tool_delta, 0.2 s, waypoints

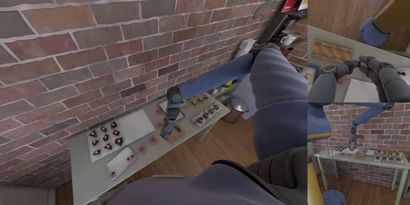R 95 752 329, -5 99 -13, -71 -13 -69, 2, tips 0 -13 177, 15 9 178, -15 13 179. Base. Camera 882, 0 76 65, 100 0 0

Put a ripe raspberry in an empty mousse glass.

R517444494499500497498t500502499i500501500m500496499
